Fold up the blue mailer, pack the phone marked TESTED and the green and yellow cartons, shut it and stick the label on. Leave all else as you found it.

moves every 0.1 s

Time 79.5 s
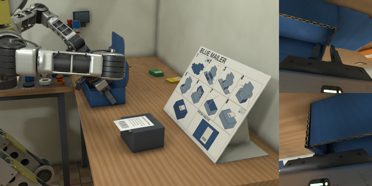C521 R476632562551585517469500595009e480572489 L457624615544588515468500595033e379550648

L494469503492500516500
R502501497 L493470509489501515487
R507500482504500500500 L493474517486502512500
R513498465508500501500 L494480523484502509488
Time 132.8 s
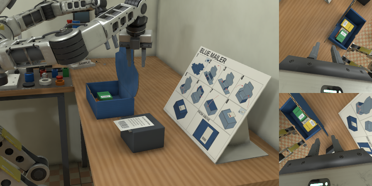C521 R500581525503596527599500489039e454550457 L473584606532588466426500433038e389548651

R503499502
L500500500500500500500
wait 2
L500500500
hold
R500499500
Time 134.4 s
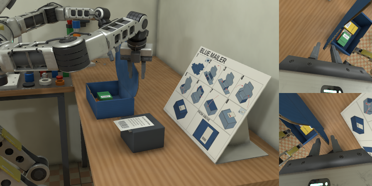C521 R500594529502596527599501488035e455555458 L476596601532588466426500432034e393552649

R489500498 L489499494
R490499499 L490499494
R494500499
L498499499500499500500
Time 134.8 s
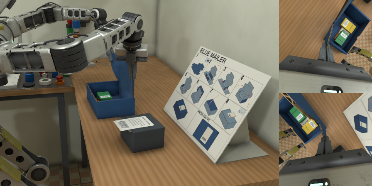C521 R496594528503596527599501488002e454556455 L473596599532588465426500432002e391551651

hold
hold
R497500501500508500500 L498499497500493500500
R494500501500515499500 L496499494500486500500
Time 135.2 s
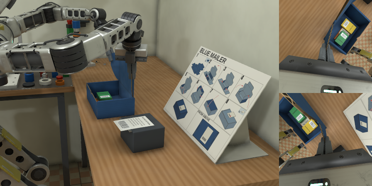C521 R495594528504596527599501484002e454556455 L472596598533588467429500429002e391551651

R492499502500517499500 L495499493500483499500
R493500502500517500500 L495499493500482500500
R494500503500518500500 L496500493500482500500
R494500503500518500500e499493500 L497499492500482500500
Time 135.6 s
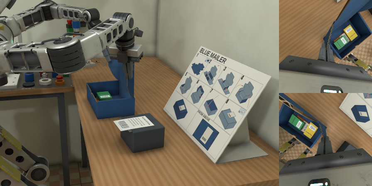C521 R493594529511596526591500459002e453555452 L470596596541588477450500413002e389548651

R494500503500518500500 L497499492500483500500
R494500504500518500500 L497499492500483500500
R494500504499517500500 L498500492499483501500
R494500504500517501500 L498500492499482501500e508487490
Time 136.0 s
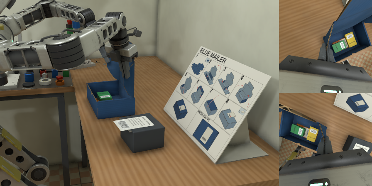C521 R490594531518596522578500437002e453552453 L469596593546588487474500404002e391544649

R495500505500517500500 L499500492500482500500
R495500505500517500500 L499500492500483500500
R494501505501517498500 L498500492500483498500
R493501505501518497500 L497501491501483496500
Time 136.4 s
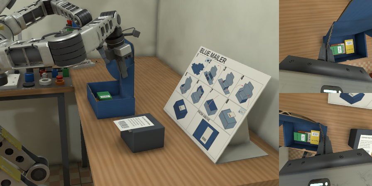C521 R488594533523596517559500419002e454551455 L469597589548588500500500400002e395539644

R492502505502518495500 L497502490501483495500
R492503504503517495500 L497503490501483494500
R492503504503517495500 L497503491500483494500
R492503504504516494500 L497503491500484493500
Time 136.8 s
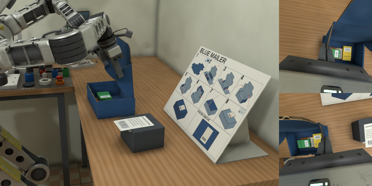C521 R484595535534593513536500407002e454550457 L467598586554583514525500403002e400537638

R491506501504510490500 L495506494502490490500
R490509498505504487500e496501490 L491509496504496487500e506498493
R489510496505501485500 L490510497505499485500
R490510496505500485500 L491510497505500485500
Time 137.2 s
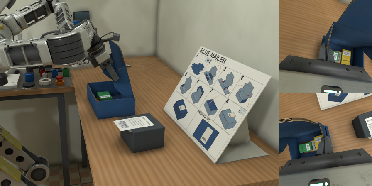C521 R480598534552584516528501404002e453550454 L464601583567571523534499406002e404536634

R491511496505500486500 L492511497505500486500
R492510497504500487516 L493510498504499487500
R495506498503500492500 L495506498503499492500
R498502500 L498502499501500497500
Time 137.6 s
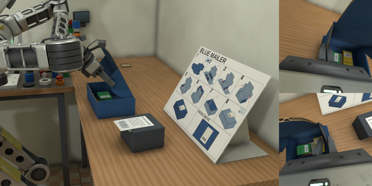C521 R477602533566573520528501404018e452554451 L461604583578557527534498406002e408540631

hold
hold
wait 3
R499499501
hold
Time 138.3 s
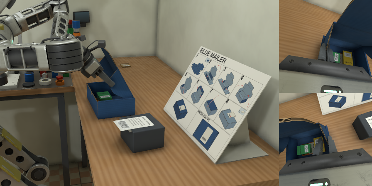C521 R477602533566572521528502404018e452554451 L461605582578556527534498406002e408540631

hold
hold
R486499495496499510500
R475494489491495520495
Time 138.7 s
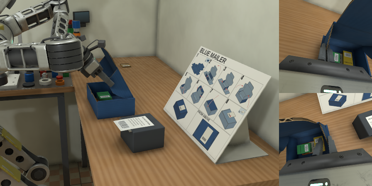C521 R475602533562576520529501404018e452554451 L461605582578556527533498406002e408540631

R482476483488485520500
R496458480487474514495
R507449480487468509500
R514448485488465507500
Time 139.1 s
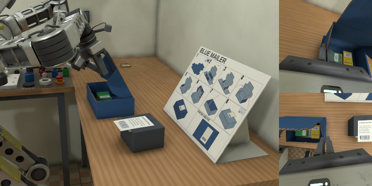C521 R471586525537591519558493419007e446547443 L461605582578556527533498406002e408540631

R522454502488464506500e503482515
R527462520488464506493
R522474535487463506500
R511484544487463505500
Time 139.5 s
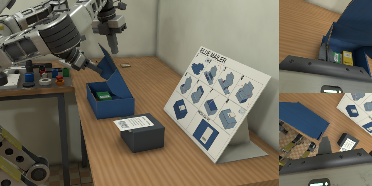C521 R481570531517597518592491461000e451540456 L461605582578556527533498406002e408540631

R494497550488464505500
R481507553489466505500
R475512553489466505500
R474512550490468504500
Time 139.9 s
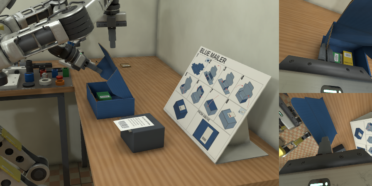C521 R475571553503600505599497514000e455537484 L461605582578556527533498406002e408540631

R473511535494480502500
R475511518498493501540
R487513506500499500540
R499517503500500500540
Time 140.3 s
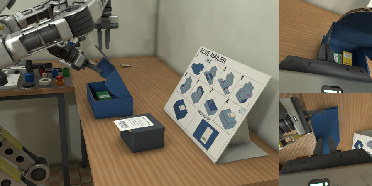C521 R467576563500600500595500531033e455539495 L461604582579555526533497406002e408540631

R503521502500500500528
R504525501500501500521
R502524500
R503523500501501500492
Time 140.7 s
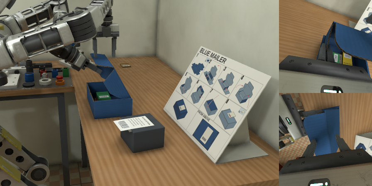C521 R467584564499600499595501532064e456543495 L461605582578557526533497406002e408540631

R505521500
R505518500 L500499500
R503512500
hold
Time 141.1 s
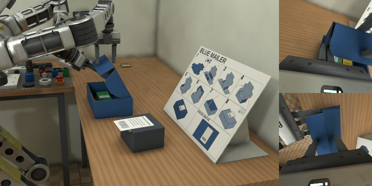C521 R468590565499600500595501531056e457546494 L461605582578556526533497406002e408540631

hold
hold
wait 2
L500499500501499500516
hold
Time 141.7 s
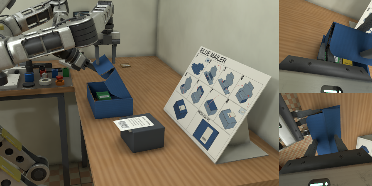C521 R468591564499600500595501531056e457546494 L461605582578556527534498406017e408540631

hold
hold
R501504499500500499503e500498498 L492503497499500503506e500496498
R499507498e500498496 L478506492497501508500
